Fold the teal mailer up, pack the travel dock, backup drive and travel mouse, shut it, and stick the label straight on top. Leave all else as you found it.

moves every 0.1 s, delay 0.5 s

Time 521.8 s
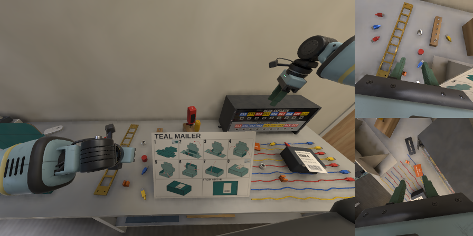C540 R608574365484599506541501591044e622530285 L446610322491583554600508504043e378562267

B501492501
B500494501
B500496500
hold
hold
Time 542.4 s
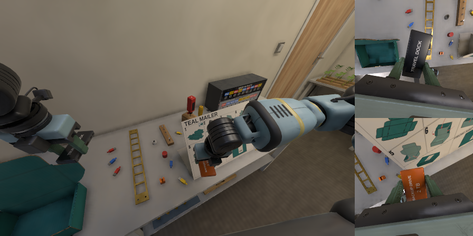C540 R527611316496597525599500514056e601538301 L425573301498599517599500512047e365517240

B490538524
B490538523
B490537523
B490537523
B490536522
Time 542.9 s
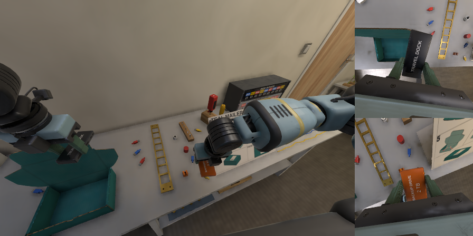C540 R527611316496597526599500514056e600538301 L425573301498598517599500512047e364517240

B491534521
B491531519
B492529518
B493527517
B494524515
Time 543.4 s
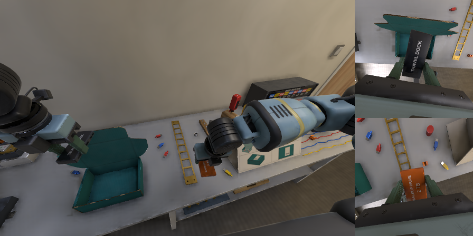C540 R527611316496597526599500514056e601538301 L425573301498598517599500512047e365517241

B495521513
B495518511
B496515509
B497511507
B498507505
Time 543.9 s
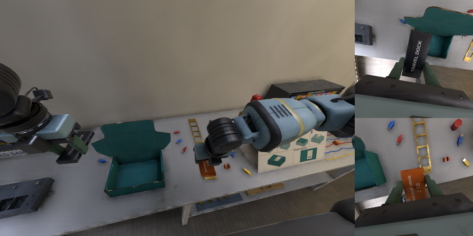C540 R527611316497597526599500514056e602538301 L425573301498598517599500512047e366517241

L501500501 B499504502
hold
hold
hold
hold
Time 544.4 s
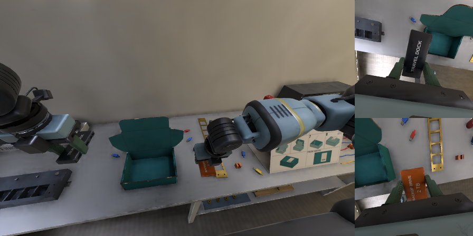C540 R527611316497597526599500514056e603538301 L425573301498598517599500512047e367517242

hold
L509513505
L518528511
L523538515
L526540517e518505534
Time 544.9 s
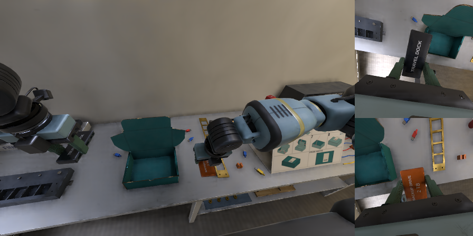C540 R527611316496597526599500514056e603538301 L425573301498599517599500512047e367517242

L527542517e522506536
L527543517
L527543517
L528542517
L527542517500500499500e528520532
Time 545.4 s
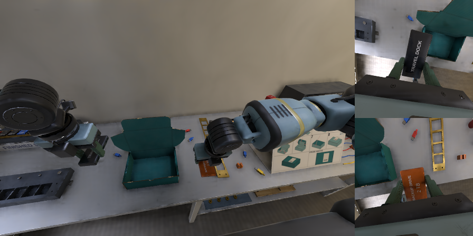C540 R527611316496597526599500514056e603538301 L434588307498599517599500512047e373519255

L527542517e530521530
L525539517
L521538514
L513538509
L505542502e511525510
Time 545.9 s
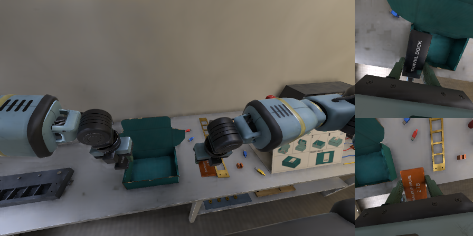C540 R527611316497597526599500514056e603538301 L449612316498599517599500512047e387528274

L500545499e509526507
L499544499e509527506
L500535500e507523504
L500525500e505517502
L500511501e502507501
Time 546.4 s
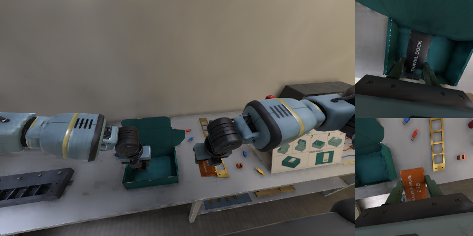C540 R527611316496597526599500514056e603538301 L458634322498599517599500512047e399541284

L500504499500500500510
hold
hold
hold
L499499500
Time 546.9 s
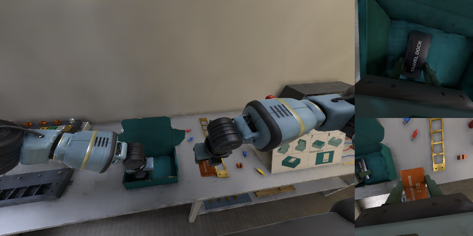C540 R527611316496597526599500514056e603538301 L458650322498598517599500512047e402551286

L499493500
R497501501 L500485500
R484505504499500500500 L500471500
R468510509498500500500 L500460500500500500503e492473495
R455514513498500500500 L496452498e488467491
R450517514498501499500 L490452494e484468487
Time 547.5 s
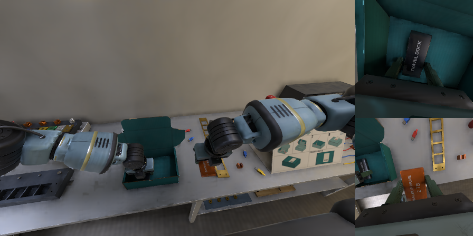C540 R527611316496597526599500514056e603538301 L457650322498599517599500512057e402550286

R449517514498501499500 L476462492e474475480
R449517514498500500500 L461476490e465484473
R449516514498500501500 L451488490e461492468
R450516514498500500500 L447495490
R458513512498500500500 L447497491e460510461
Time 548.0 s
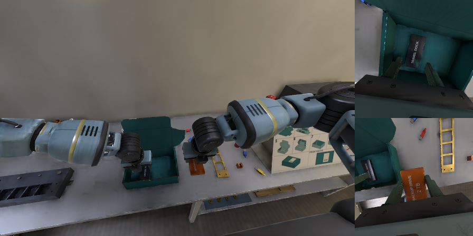C540 R512616320497597523599500513056e585542309 L456630321498598517599500512060e396537282

R468511509 L449498491
R483505506 L455497492
R495501502500500500500 L464497494501500501500
L479499496e488506482
Le495504493
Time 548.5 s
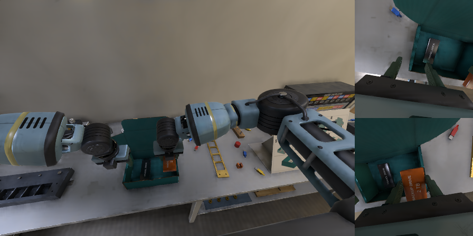C540 R485625328498598518599499513056e558550312 L433621316498599517599500512060e375534265

R500500500
hold
hold
hold
hold
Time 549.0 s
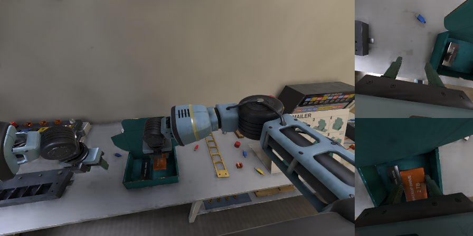C540 R479627330498598518599500512056e553552312 L415620313498598518599500512060e366538252

R500500500 L501499501
hold
hold
hold
R498518503 L488504511501506499500
R497536506e492520498 L477508522502512498500
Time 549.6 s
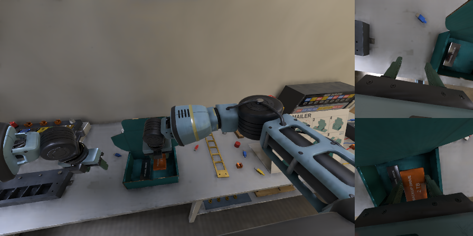C540 R479628330498598518599500513056e553552312 L415620313498598517599500512060e366538253

R497547505e491526497 L469511528503515498500
R499545503500500501500e492525496 L468510530504517498500
R500536500 L467509530505518498500
R501523500 L467510530505518498500
R500512500 L466511530505517498500
R499504500500500500510 L467511531506517499500
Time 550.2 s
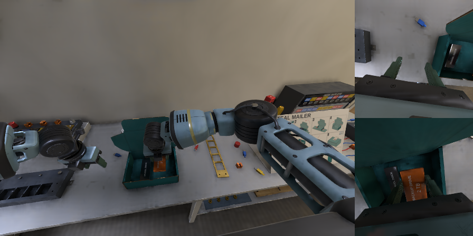C540 R478637332498598517599499513056e550559311 L409622319502598519600498500060e365540251

R500500500500500500509 L466511531507518500500
R500499500 L468511530507517500500
R500493500 L471509528506515500500
R500485500 L475508523505513500500
R501471500 L485504513503508500500
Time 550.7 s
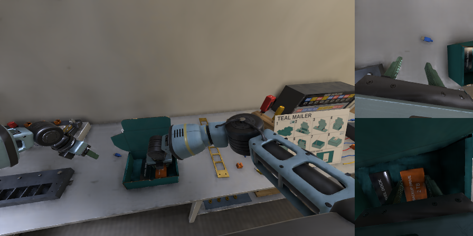C540 R478652332498598517599500513056e549566309 L391627336513596525595496469060e365547253

R501460499 L495501504
R504458498e509473505
R509463494e512473504 L500500500
R522471486
R533479478
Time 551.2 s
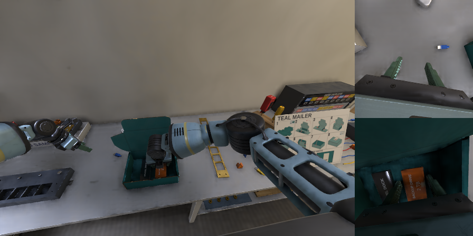C540 R478647332497598517599500513065e550562310 L375632349521593530583499444060e371556260

R543489475
R546496479
R549500491e545494495
R549500505e546493492
R547501519e543495490
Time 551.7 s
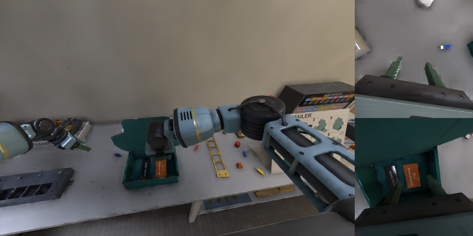C540 R485628327497598517599500513065e562550312 L375632350522593530582500443060e371557261

R542501527 Le500496500
R535501527
R527500523
R515500513
R505500504
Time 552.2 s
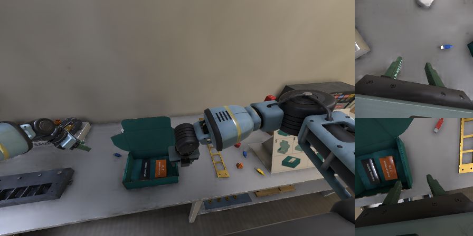C540 R510625323497598518599501513065e586547309 L375632350521593530582500443060e371556261

hold
hold
B501500499
B505502490
B513504474
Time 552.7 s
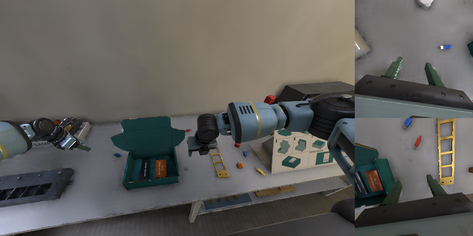C540 R524625333497598517599501513065e596546305 L375632350521593530582500443060e371555261

B522507456
L500502503500500500500 B529509444
B532510438
B531510440
B526509448
B519506462
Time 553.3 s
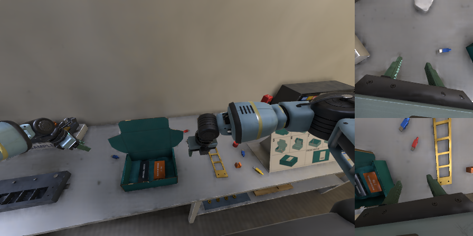C540 R524625333498598518599500513065e597546306 L375631350521593531582500443060e371555266

L500499498 B510503480
hold
hold
hold
hold
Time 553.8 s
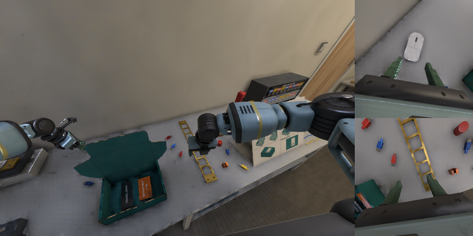C540 R524626333497598517599500513065e597546304 L375632350521593530582500443060e371555262

hold
hold
hold
L500501500500500500515
L500509501
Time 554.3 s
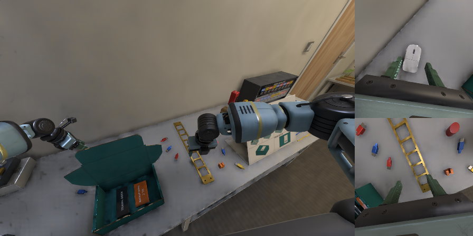C540 R524625333497598517599500513065e596546305 L375632350521593531582500443060e371555261

L500516501
L501518500
L501514501
L500508500
hold
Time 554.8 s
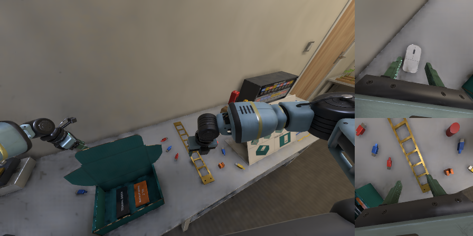C540 R524625333498598517599500513065e596546305 L375632350521593531582500443074e371556261

L500501500
L500501500
L500502500
L501513503
L503525505
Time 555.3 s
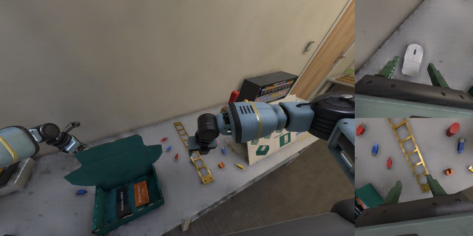C540 R524625333498598517599500513065e596546305 L375639350521593531582500443075e373560262

L503527504
L501520502
L500510500
hold
L499500500
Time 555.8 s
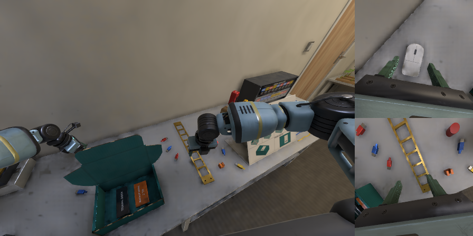C540 R524625333498598517599500513065e596546305 L376643351521593531582500443075e375564265

L500501500500500500475
hold
L500500500
hold
hold
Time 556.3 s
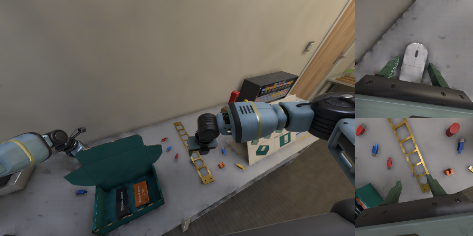C540 R524625333498598517599500513065e596546305 L376650352521593531582500443075e378567266

hold
hold
hold
L500499500
L500494500
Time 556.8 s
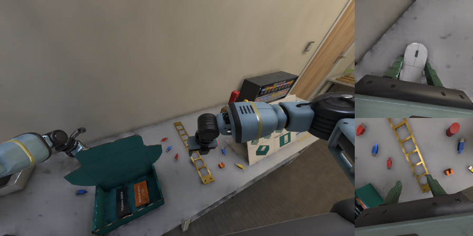C540 R524625333498598517599500513065e596546305 L376650352521593531582500443055e378568266

L500486500
L500475500e492481496
L500465500e490476495
L500460501e490476493
L500462500e491479493
L499464500e493480494
L499467500
L500479500
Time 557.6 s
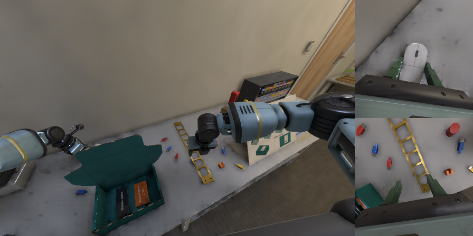C540 R524625333497598517599500513065e596546305 L376640352521593531582500443055e374561264

hold
hold
hold
B499500501
B495498510
